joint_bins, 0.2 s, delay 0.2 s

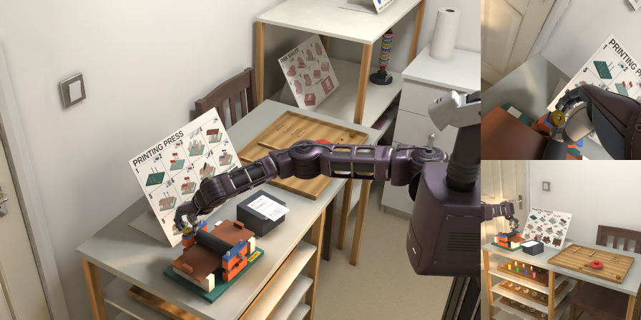R joints 83 21 -99 47 56 -64 77, 694 -205 116, 1 1 -100, 79 -61 0, 30, tips 9 19 104, 21 62 105, 5 61 105, -9 35 48, -18 34 43. Torso joints 637. Base. Camera 476 991 1153, 5 -83 -55, -100 -6 0

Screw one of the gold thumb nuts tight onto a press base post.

128 141 130 142 132 147 95 100 128 129 128 128 128 128 128 128 128 127 128 130 128 128 128 128 128 128 128
